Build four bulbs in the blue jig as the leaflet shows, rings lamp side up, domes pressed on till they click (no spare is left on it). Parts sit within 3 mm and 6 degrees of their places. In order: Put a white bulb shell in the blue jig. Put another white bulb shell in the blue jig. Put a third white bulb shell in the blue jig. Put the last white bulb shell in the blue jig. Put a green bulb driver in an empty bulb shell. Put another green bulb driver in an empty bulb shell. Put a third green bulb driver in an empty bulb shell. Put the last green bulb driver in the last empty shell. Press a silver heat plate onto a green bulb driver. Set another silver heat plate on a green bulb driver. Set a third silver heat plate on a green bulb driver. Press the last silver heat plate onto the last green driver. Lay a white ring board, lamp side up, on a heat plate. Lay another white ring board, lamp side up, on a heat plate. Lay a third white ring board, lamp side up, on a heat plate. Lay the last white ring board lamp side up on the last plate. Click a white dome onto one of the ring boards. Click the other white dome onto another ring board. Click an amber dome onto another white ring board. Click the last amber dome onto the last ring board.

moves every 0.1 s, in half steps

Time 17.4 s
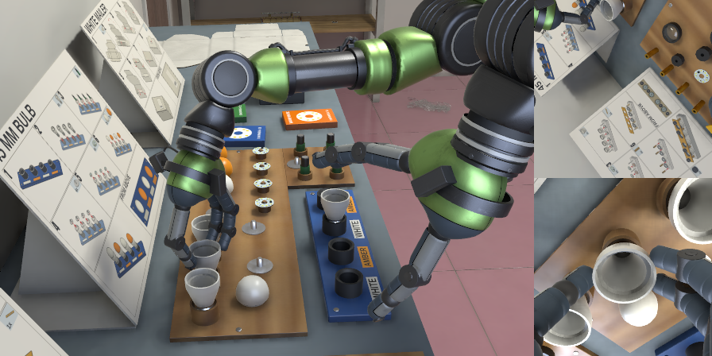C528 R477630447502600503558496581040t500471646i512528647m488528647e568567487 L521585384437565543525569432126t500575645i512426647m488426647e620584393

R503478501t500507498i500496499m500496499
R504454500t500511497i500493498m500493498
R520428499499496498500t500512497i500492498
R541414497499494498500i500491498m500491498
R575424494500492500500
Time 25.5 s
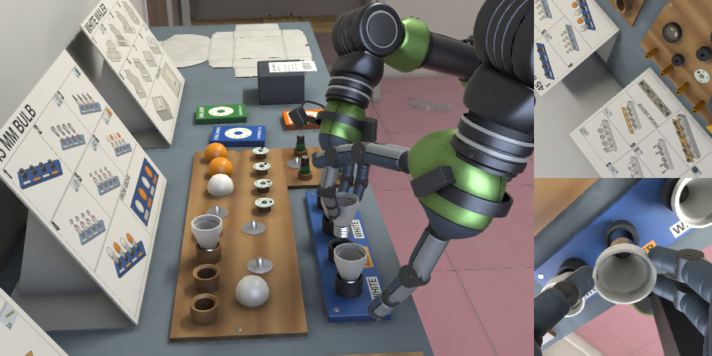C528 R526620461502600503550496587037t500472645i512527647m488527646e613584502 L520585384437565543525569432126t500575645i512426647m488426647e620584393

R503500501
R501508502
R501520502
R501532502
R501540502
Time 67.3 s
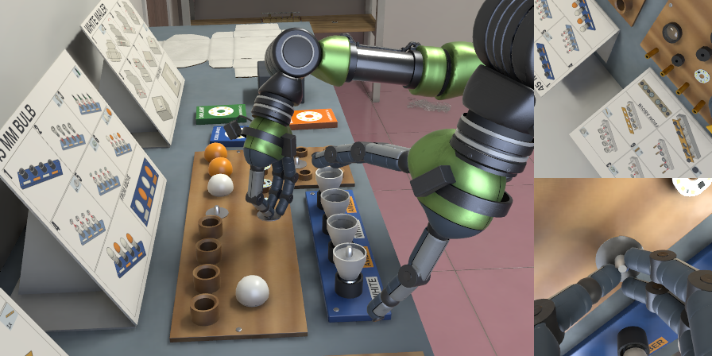C528 R503631477503600505558494582000t500490645i512510647m488505645e595581501 L520585384437565543525569432126t500575645i512426647m488426647e620584393

R601430429500490500500i500492497
R606438427500490500500i500491497
R605450428499492498500
R590472439499492498500m500499500
R569492454499492498500
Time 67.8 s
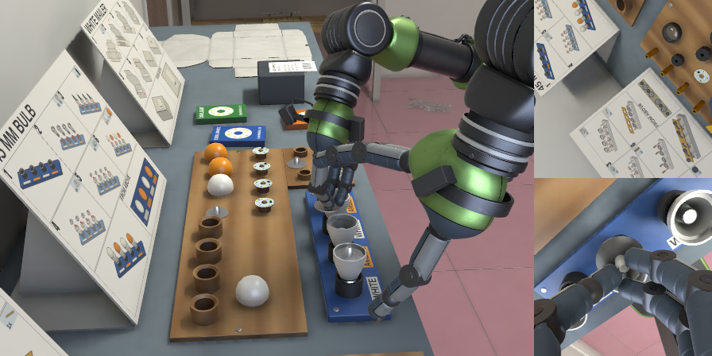C528 R524620462502600505552494585000t500491644i512510647m488503644e610584501 L521585384437565543525569432126t500575645i512426647m488426647e620584393

R541502475
R519502488
hold
hold
hold
R504512503505500497500
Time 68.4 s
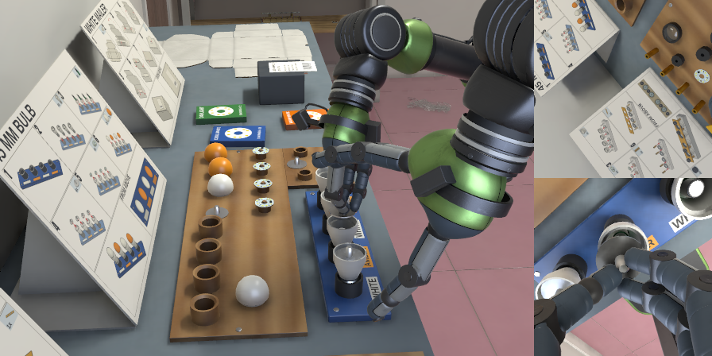C528 R527620460503600505550494586000t500491644i512510647m488503644e614584502 L520585384437565543525569432126t500575645i512426647m488426647e620584393

R504524503511500495500
R504530503
R501524502505500497500
R501516502
R503510501t500504499i500493497
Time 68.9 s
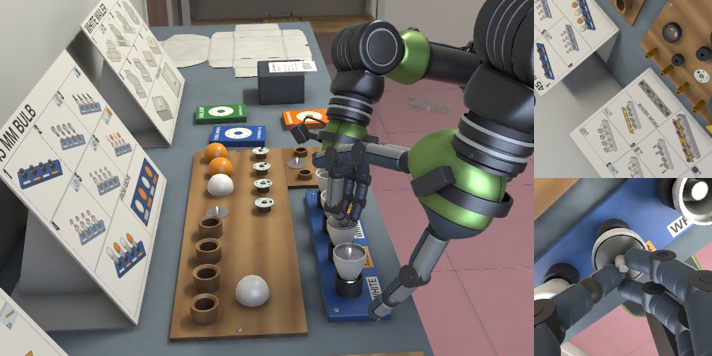C528 R528625460505599510550489586000t500491644i512510647m488503644e612584501 L521585384437565543525569432126t500575645i512426647m488426647e620584393

R503506501t500501500i500497499
Rt500499500i500501500m500501500
Rt500498500i500502500m500503500
Rt500497500i500503500m500504501
Rt500497500i500504500m500505501
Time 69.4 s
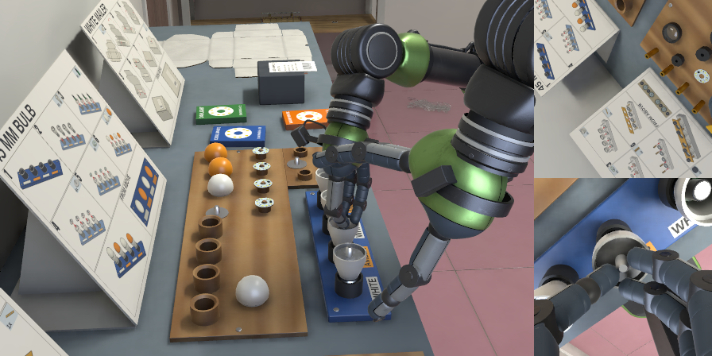C528 R528626460505599510550489586003t500488645i512512647m488504644e613584501 L521585384437565543525569432126t500575645i512426647m488426647e620584393

R501494502t500497500
R499474503500502500500i500503500m500506501
R492452506498504501500
R464446527498506501500t500499500i500501499m500505501
R431454550498508501500i500500499m500504501
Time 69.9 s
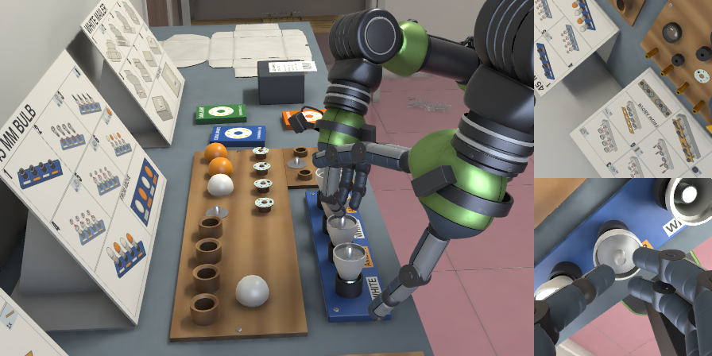C528 R526620462505599509552489585011t500485645i512516647m488511646e611584501 L521585384437565543525569432126t500575645i512426647m488426647e620584393

R405480570498508501500m500504501
R394506580498510501500
R393528581497510504500t500499500
R393536581497510504500
R396544579497508504500
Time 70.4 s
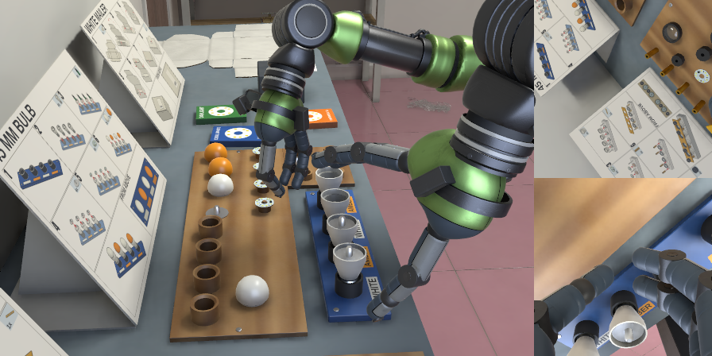C528 R503621478505600507558491581013t500484645i512515646m488514646e595581500 L520585384437565543525569432126t500575645i512426647m488426647e620584393

R398546578499508503500
R402550576499508503500
R408548571499510503500
R424542558497508504500
R444532544497508504500
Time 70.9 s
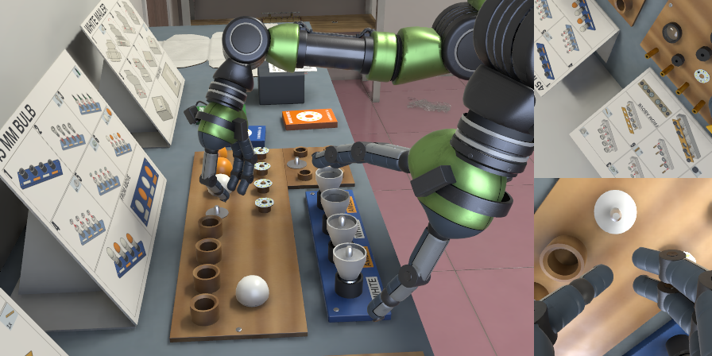C528 R482632493505600505563493577014t500484645i512515646m488514646e577574504 L520585384437565543525569432126t500575645i512426647m488426647e620584393

R470518524499504503500
R487506511
hold
hold
hold
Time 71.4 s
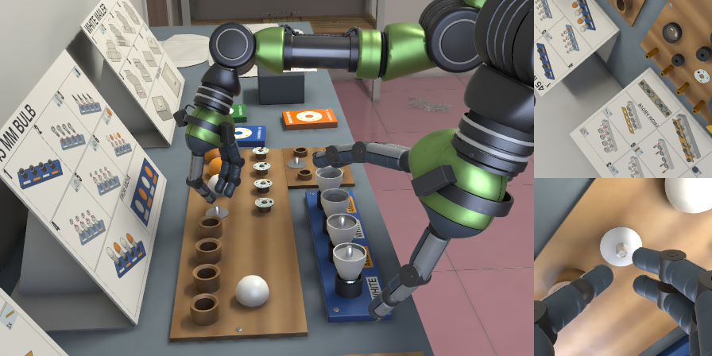C528 R478634496504600504564494576014t500484645i512515646m488514646e573572505 L521585384437565543525569432126t500575645i512426647m488426647e620584393

R504518498
R504536498
R504542498
R502530499t500503500i500496500m500496500
R502516499t500504500i500495500m500495500
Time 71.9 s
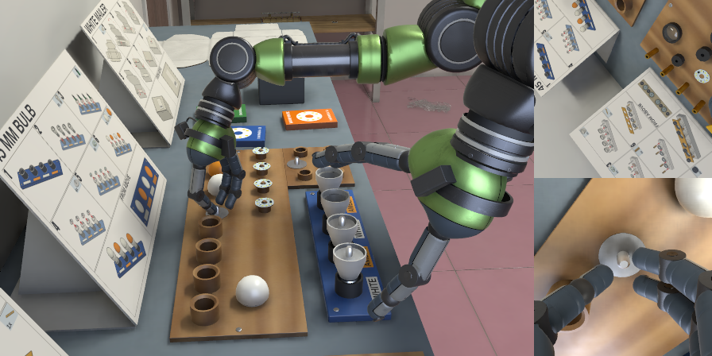C528 R478640496504600504564494576013t500484645i512515646m488514647e573572505 L521585384437565543525569432126t500575645i512426647m488426647e620584393

R504508498
Rt500504500i500495500m500495500
Rt500504500i500495500m500495500
Rt500504500i500499500m500495500
R503496501t500501500i500498499m500499500
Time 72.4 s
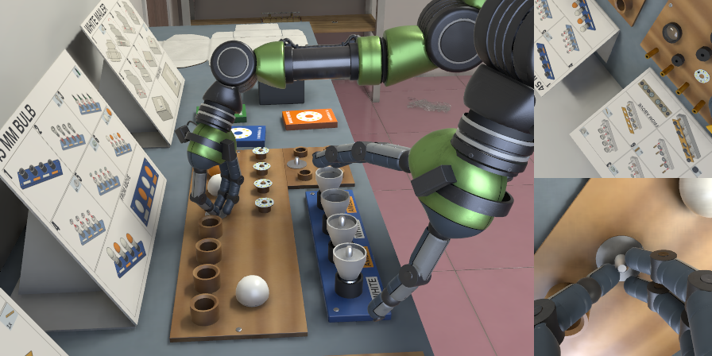C528 R478641496504600504564494576002t500489646i512510647m488507647e573572505 L521585384437565543525569432126t500575645i512426647m488426647e620584393

R512480496t500503498i500496498m500498499
R525460492500498500500t500506497i500492497m500497498
R555442481501496502500t500507497i500492497m500496498
R589434471501494502500t500507497i500491497m500496498
R612436464500494500500
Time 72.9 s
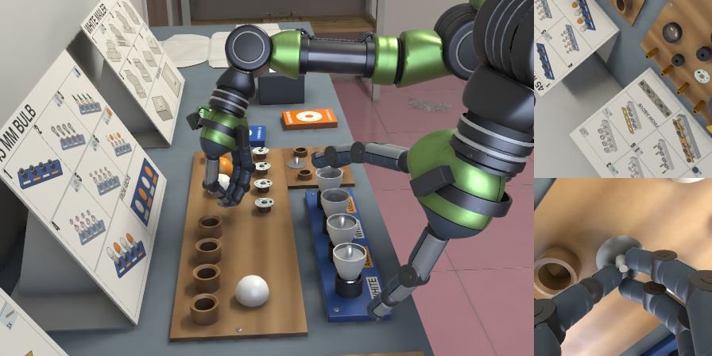C528 R483635494503600505563494577000t500491645i512510647m488503645e582577504 L520585384437565543525569432126t500575645i512426647m488426647e620584393

R623438459
R625444460499496498500
R626448457499494498500
R625456460499494498500
R619466461499494498500
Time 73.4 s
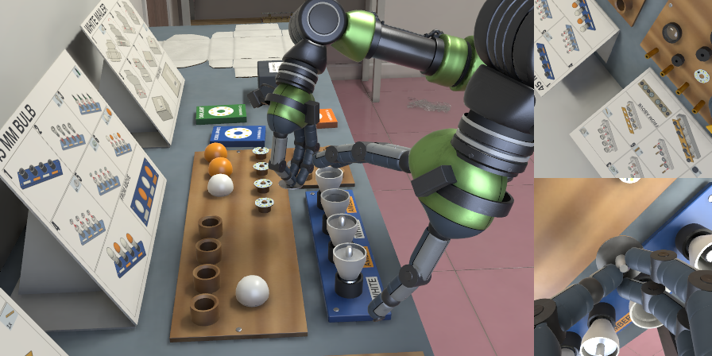C528 R512621484503600505560495580000t500491644i512510647m488502644e606583503 L521585384437565543525569432126t500575645i512426647m488426647e620584393

R598486469
R572502478499496498500
R540508487
hold
hold
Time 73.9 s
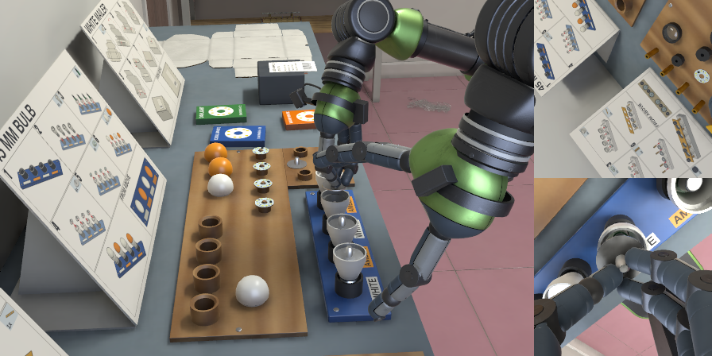C528 R527620480503600504558495581000t500491644i512510647m488502644e618584504 L521585384437565543525569432126t500575645i512426647m488426647e620584393

hold
hold
R504498500505500497500
R504498500509500496500
R503498501513500496500t500505498i500490496
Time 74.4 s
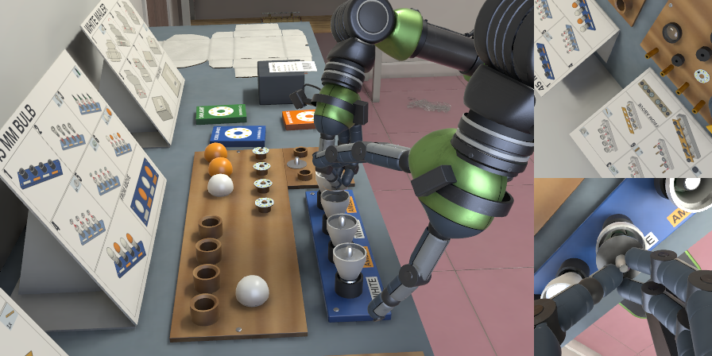C528 R527620480505600507558492581000t500491644i512510647m488502644e617584503 L521585384437565543525569432126t500575645i512426647m488426647e620584393

R503500501513500496500
hold
hold
hold
R501510502
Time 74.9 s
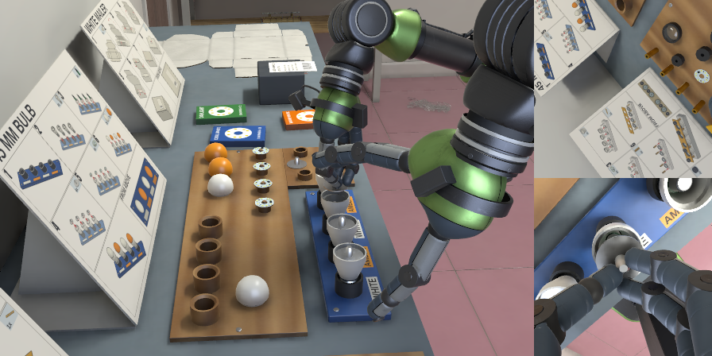C528 R527620480507599513557486581000t500491644i512510647m488502644e616584503 L521585384437565543525569432126t500575645i512426647m488426647e620584393

R501520502
R501526502
R500524500
R502518499
R502510499t500504499i500492497
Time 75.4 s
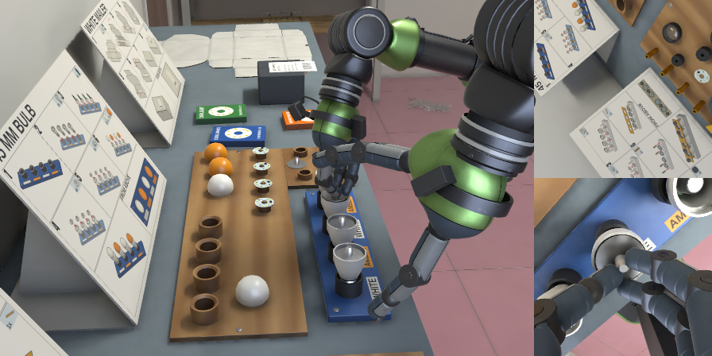C528 R527625480507599513557486581000t500491644i512510647m488502644e616584503 L521585384437565543525569432126t500575645i512426647m488426647e620584393

R503504501t500501500i500497499m500499500
R501502502t500499500i500501500m500501500
Rt500498499i500502500m500503500
Rt500497499i500503499m500504500
Rt500497500i500504500m500505501
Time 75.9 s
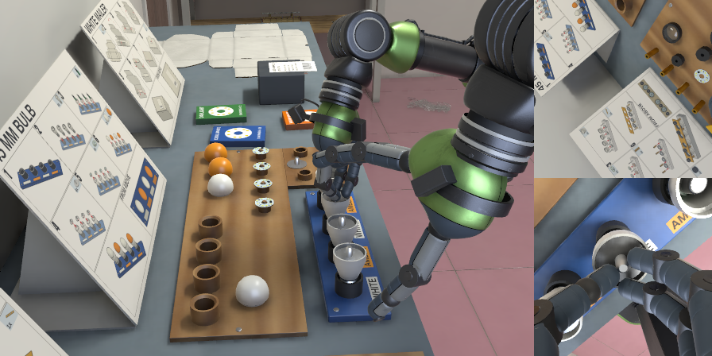C528 R527626480507599513557486581002t500488644i512512647m488504644e617584503 L521585384437565543525569432126t500575645i512426647m488426647e620584393

R503494501t500497500
R503476501500502500500t500499500m500503500
R501456506498504501500i500501500m500506501
R493442535498508501500t500499501m500506501
R487442569496510502500t500498501m500506502
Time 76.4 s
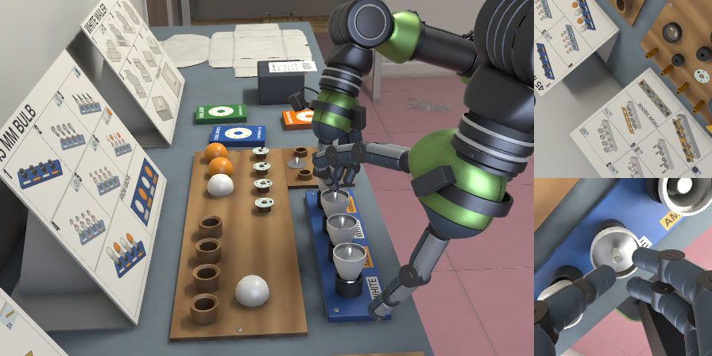C528 R527622481507599512559486580009t500486644i512515647m488509645e616584503 L521585384437565543525569432126t500575645i512426647m488426647e620584393

R480462599496512502500m500504501
R479484615496512502500
R477506623498512501500
R478518625499512503500m500501500
R477528623499512503500
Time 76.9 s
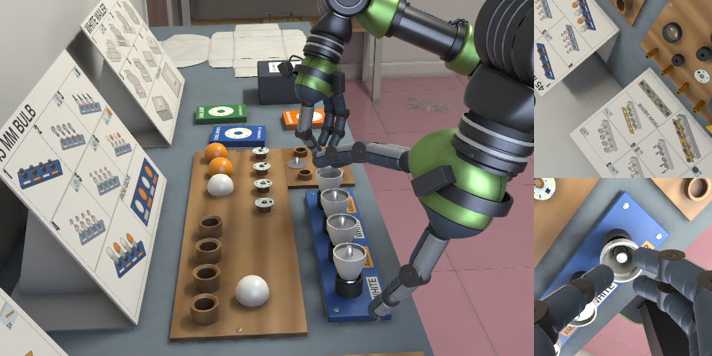C528 R521617505506599508566490574013t500484645i512515647m488514646e612584504 L521585384437565543525569432126t500575645i512426647m488426647e620584393

R478534621497512504500
R477540619497512504500
R478544616497512504500
R480550608498512501500
R482550598498512501500
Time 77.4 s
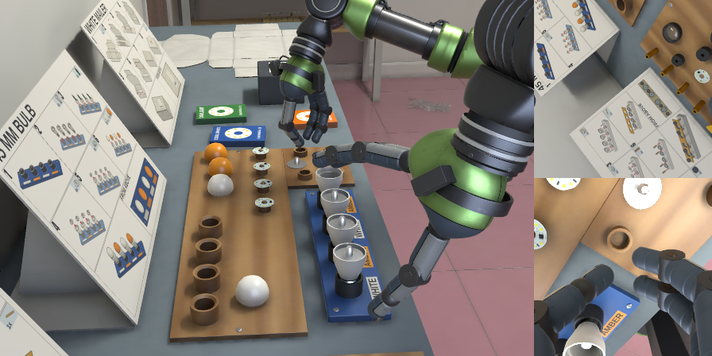C528 R516626531505600505573493568013t500484645i512515647m488515646e605583509 L521585384437565543525569432126t500575645i512426647m488426647e620584393

R486548574499510503500
R494542550499508503500
R497526526501506502500
hold
hold
